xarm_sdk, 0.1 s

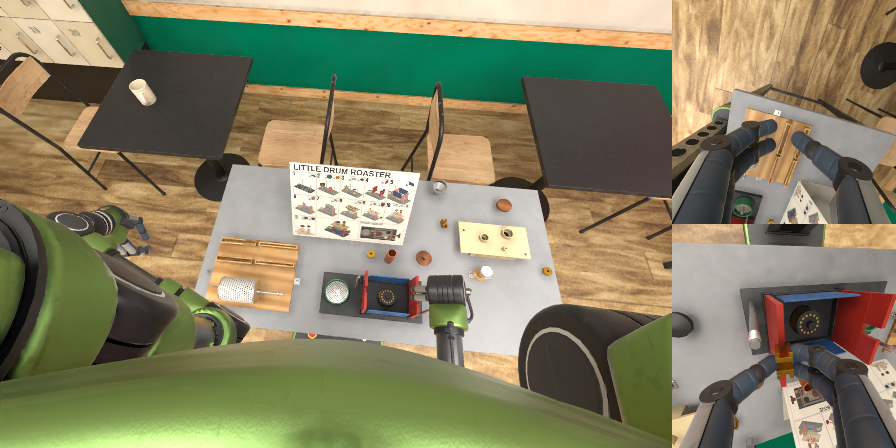R 264 -235 148, 14 26 -96, -5 97 25, 11, tips 0 -14 145, 12 15 146, -12 15 146. L 306 557 283, 0 0 -100, 98 19 0, 15, tips 0 17 145, 12 -16 147, -12 -16 147. Base. Camera 90 7 1007, 40 4 -91, 10 -100 0
right.set_servo_cartesian([264.3, -235.4, 148.5, 165.1, 8.7, -179.5])
right.set_gripper_position(76)
right.move_thumb(0.0, -13.6, 145.0)
right.move_index(11.5, 15.0, 146.1)
right.move_middle(-11.5, 14.5, 146.4)
left.set_servo_cartesian([305.6, 557.1, 282.8, 179.9, -0.1, 100.8])
left.set_gripper_position(102)
left.move_thumb(0.0, 16.6, 145.1)
left.move_index(11.5, -15.7, 146.7)
left.move_middle(-11.5, -15.6, 146.9)
base.move(0.0, 0.0, 0.0)

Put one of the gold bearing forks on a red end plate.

right.set_servo_cartesian([262.4, -233.3, 144.3, 166.8, 7.3, -179.2])
right.set_gripper_position(0)
right.move_thumb(0.0, -0.1, 139.7)
right.move_index(11.5, 2.7, 141.4)
right.move_middle(-11.5, 2.2, 141.7)
left.set_servo_cartesian([305.7, 557.0, 282.8, 179.9, 0.0, 100.8])
left.move_thumb(0.0, 16.4, 145.0)
left.move_index(11.5, -15.8, 146.7)
left.move_middle(-11.5, -15.5, 147.0)
base.move(-0.1, -0.1, 0.0)
